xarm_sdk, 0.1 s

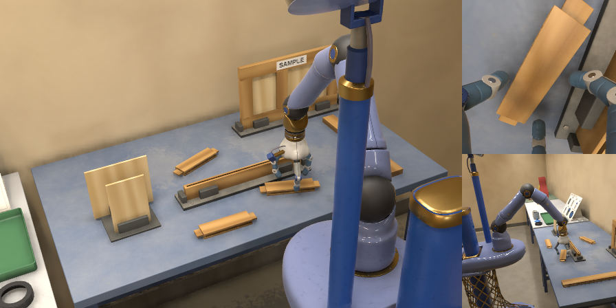R 515 -72 37, 3 0 -100, 95 -32 3, 77, tips 0 -47 147, 40 23 146, -40 23 146. Base. Camera -772 689 1106, 77 -33 -55, -42 -90 -5
arm.set_servo_cartesian([514.5, -72.3, 36.6, 178.5, -0.6, 71.1])
arm.set_gripper_position(463)
arm.move_thumb(0.0, -47.0, 146.7)
arm.move_index(40.4, 23.3, 146.4)
arm.move_middle(-40.3, 23.1, 146.4)
base.move(0.0, 0.0, 0.0)

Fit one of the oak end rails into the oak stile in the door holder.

arm.set_servo_cartesian([513.5, -75.0, 22.3, 179.5, -0.2, 71.1])
arm.set_gripper_position(413)
arm.move_thumb(0.0, -43.0, 146.7)
arm.move_index(35.4, 20.3, 146.4)
arm.move_middle(-35.3, 21.1, 146.4)
